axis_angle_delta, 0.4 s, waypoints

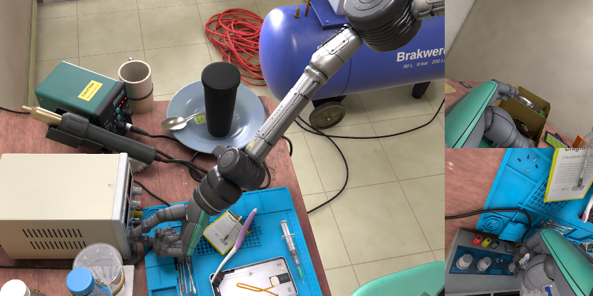R 495 -582 60, 78 -61 -13, 18 41 -90, 0, tips 7 36 123, 18 55 124, 6 44 65, -10 41 58, -21 40 52. L 502 21 209, 42 -89 -19, -86 -32 -41, 96, tips 15 12 123, 21 -106 124, 4 -106 125, -13 -107 122, -28 -104 102. Camera 701 -223 855, -45 -39 -80, -68 73 3

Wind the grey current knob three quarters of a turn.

right position: 0.0 0.2 0.2; rotation: 0.84 -0.49 -0.25 37.8; thumb: 1.9 2.9 -1.3; index: 0.3 -2.3 -1.2; middle: 0.0 0.1 -0.2; ring: 0.0 0.1 -0.1; little: 0.0 0.1 -0.1
left position: 0.0 0.1 0.0
